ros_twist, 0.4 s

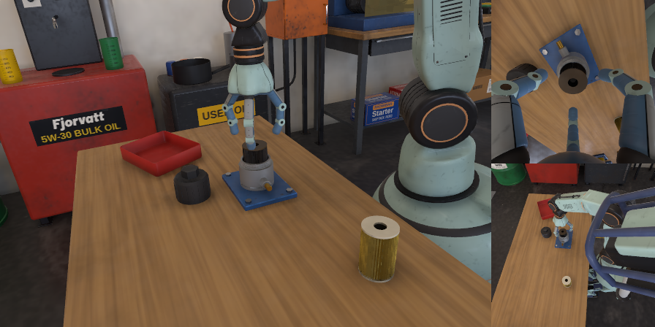R 278 -175 134, 0 0 -100, -48 88 -1, 87, tips 0 -52 146, 45 26 147, -45 26 147. Base. Camera 575 506 427, -33 -83 -44, -91 41 -8

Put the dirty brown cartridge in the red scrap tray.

twist: {linear: {x: -0.001, y: 0.001, z: -0.010}, angular: {x: 0.00, y: 0.00, z: -0.02}}
gripper: {position: 0.075}
thumb: {thumb_x: 0.000, thumb_y: 0.024, thumb_z: -0.002}
index: {index_x: -0.020, index_y: -0.012, index_z: 0.001}
middle: {middle_x: 0.019, middle_y: -0.013, middle_z: 0.001}
cmd_vel: {linear: {x: 0.000, y: 0.000}, angular: {z: 0.000}}
